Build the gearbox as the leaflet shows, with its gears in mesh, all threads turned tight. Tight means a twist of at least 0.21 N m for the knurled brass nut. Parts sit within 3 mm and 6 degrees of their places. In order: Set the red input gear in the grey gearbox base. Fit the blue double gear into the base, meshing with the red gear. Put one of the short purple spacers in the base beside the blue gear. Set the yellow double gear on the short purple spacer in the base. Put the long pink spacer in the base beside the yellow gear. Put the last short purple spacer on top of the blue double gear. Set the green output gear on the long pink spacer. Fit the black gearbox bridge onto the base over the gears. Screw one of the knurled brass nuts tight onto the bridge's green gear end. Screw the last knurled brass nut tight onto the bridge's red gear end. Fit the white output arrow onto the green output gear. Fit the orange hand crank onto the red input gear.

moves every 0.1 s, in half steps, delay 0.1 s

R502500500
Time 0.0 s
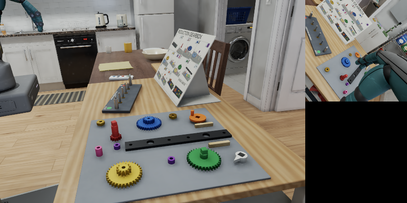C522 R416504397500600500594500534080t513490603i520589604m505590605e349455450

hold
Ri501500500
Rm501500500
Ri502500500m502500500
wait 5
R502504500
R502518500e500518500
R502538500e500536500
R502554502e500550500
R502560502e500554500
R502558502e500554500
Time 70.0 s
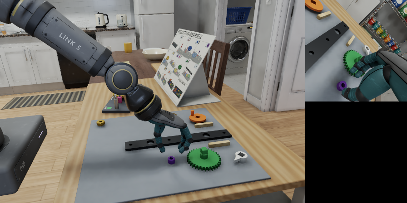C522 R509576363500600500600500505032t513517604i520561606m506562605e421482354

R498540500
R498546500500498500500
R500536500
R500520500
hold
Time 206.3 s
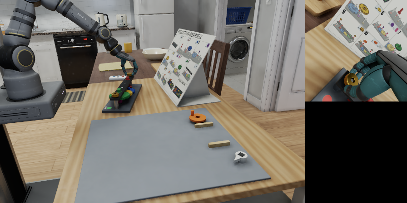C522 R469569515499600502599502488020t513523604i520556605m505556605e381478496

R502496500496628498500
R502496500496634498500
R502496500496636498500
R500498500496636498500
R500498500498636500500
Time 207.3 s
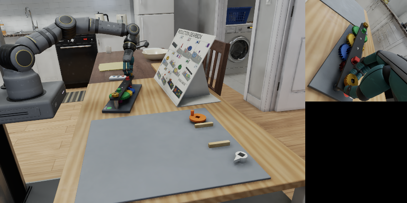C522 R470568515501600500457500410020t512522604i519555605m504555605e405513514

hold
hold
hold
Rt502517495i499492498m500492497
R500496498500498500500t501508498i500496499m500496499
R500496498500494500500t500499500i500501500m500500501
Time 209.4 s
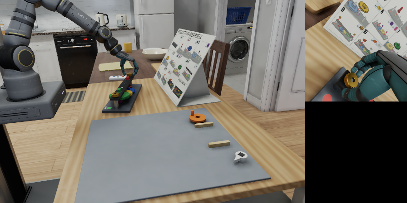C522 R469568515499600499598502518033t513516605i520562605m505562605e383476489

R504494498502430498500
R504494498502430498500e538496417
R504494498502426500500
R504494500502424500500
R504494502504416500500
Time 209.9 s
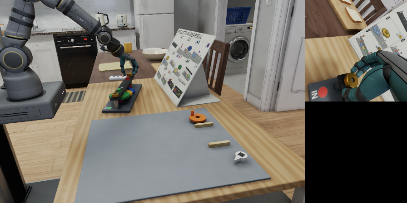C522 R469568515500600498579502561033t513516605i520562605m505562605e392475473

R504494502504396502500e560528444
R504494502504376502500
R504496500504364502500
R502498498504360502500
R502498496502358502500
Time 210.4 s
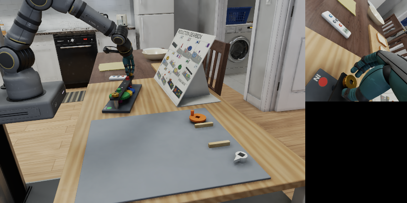C522 R469567515501600499504501600033t513516605i520562605m505562605e407484464

R502498496502358502500
R502500496500360502500
R502500496500360502500
R500502496498360502500
R500500496498372502500
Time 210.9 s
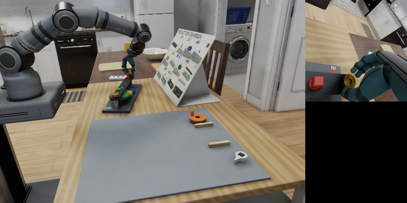C522 R470567515501600501411501546033t513516605i520562605m505562605e423505471

R500500498498414502500
hold
hold
hold
hold
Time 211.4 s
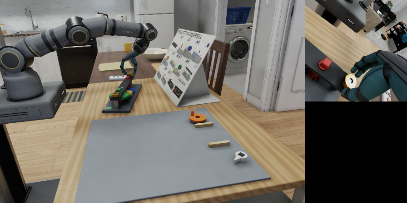C522 R470567515500600500402500520033t513516605i520562605m505562605e426513479

hold
R498504498t500502500m500499500
R498506498498502500500t500506500i500496500m500496500
R500506498
R500502498500504500500t500505500i500496500m500495500
Rt500499500i500496500m500495500
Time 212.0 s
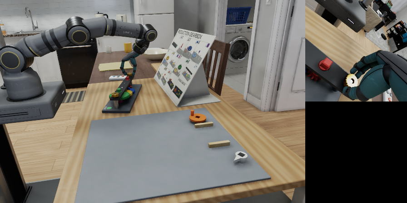C522 R469568515500600499402500521025t513520605i520558605m505558605e426513479

R500500498500504500500t500499500i500496500
R500500498500504500500i500496500m500495500
R500500498500508500500t500502500i500501500m500499500
R502500498500522500500t501510498i500498499m500497499
R502500498500542500500t501517496i499494498m500494497
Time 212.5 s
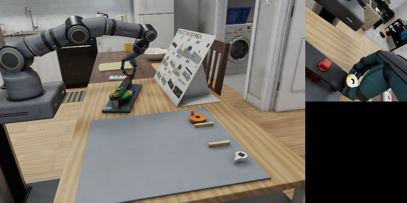C522 R469569515500600499404500527023t512520605i520556605m505556605e426512478

R502500500500576500500t502515496
R500498500502606500500m499493497
R500498498502626500500t502515496i499493498m499492497
R500498498502634500500t502516495i499492498m499491497
R500498498500636500500t502517495e421400461
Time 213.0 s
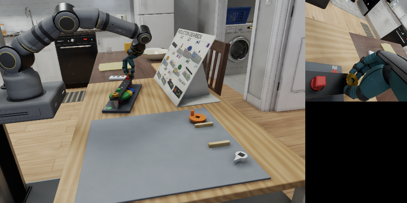C522 R470569515500600499446501584021t512522604i520556605m505555605e419497465

R500498498500638500500i499492498
R500498498500638500500t502518495
R500498498502638500500
R500498498500636498500
R498500496500632498500
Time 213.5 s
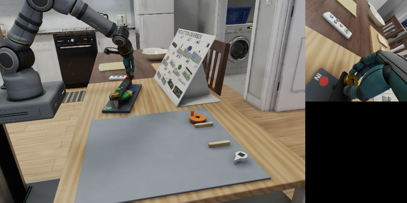C522 R470569515499600499542501591020t512522604i520555605m505555605e401479465

R498498498500612498500
R500498498500592498500
R500498500500574498500
R500498500500568500500e458496572
R500500500500566500500
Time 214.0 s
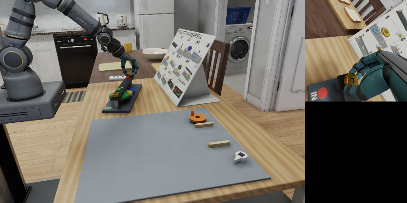C522 R469569515499600500591501542020t513523604i520556605m505556605e389475478

R500500500500568500500e458510584
R500498500498570498500
R500498500496576498500e457528596
R500498500496596498500
R502496500496616498500
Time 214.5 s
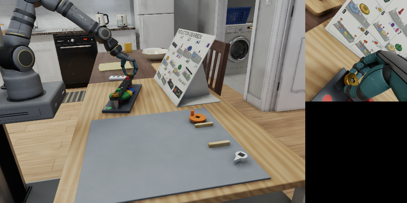C522 R469569515499600501599502488020t513523604i520556605m505556605e381479497

R502496500496630498500
R502496500496634498500
R500498500496636498500
R500498500496636498500
R500498500498636500500
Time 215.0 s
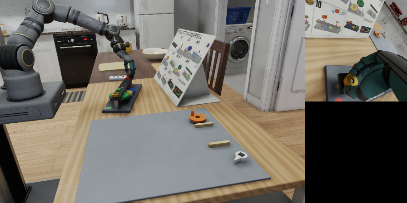C522 R469569515500600501545501411020t513522605i520556605m505555605e383497517

R500498500498636500500
R500498498498636502500
R500498498498624502500
R498498498498586502500
hold
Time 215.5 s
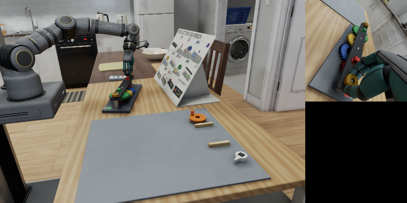C522 R470569515501600499457500410020t512522604i520556605m505555605e404513514

R498496498500514502500
hold
R500498498
hold
Rt502516495
Rt501508498i499496499m500496498
R500496498500498500500t500499500i500501500m500501500
R500494498500488500500
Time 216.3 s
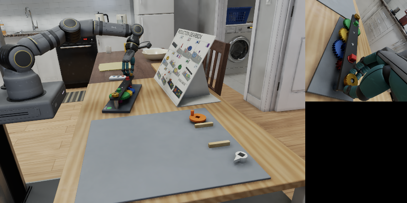C522 R469569515500600499451499413021t512522605i520556605m505555605e406515513

R500492498500476500500t500499500i500502500m500502500
R500492498500452500500t500498500i500502500m500502500
R500494498500426500500t500497500i500503500m500503500
R500496498500400500500t500495500i500504500m500505500
R500498500500382500500t500497500
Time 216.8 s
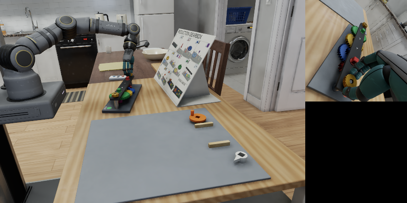C522 R470568515500600500481500402028t512518605i520559605m505559605e396507517

R500498498500370500500
R500500498500364500500i500501500
R498500498500362500500
R498500500500360500500
R498500500500360500500
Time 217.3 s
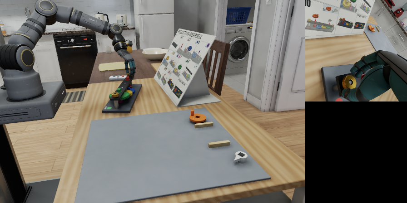C522 R470568515499600500569501427033t512516605i520562605m505562605e379488511

R498502500500362500500
R498502498500376500500
R500498500502398498500
R502494500502418498500e535470405
R502494500502430498500
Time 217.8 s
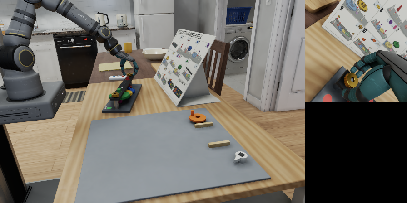C522 R469569515499600499600501509034t512516605i520562605m505562605e384476488

R502494498502432500500e537490419
R504494498502432500500
R504494498502430500500
R504494500504430500500e540508435
R504494500504416502500
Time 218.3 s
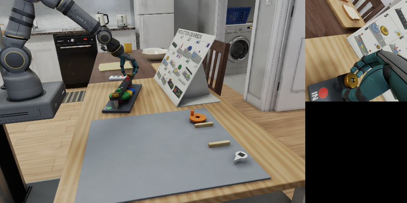C522 R469568515500600498583502556034t512516605i520562605m505562605e391475473

R502496502504396502500
R504496500504404502500
R504496500504438500500
hold
R500498498502492500500
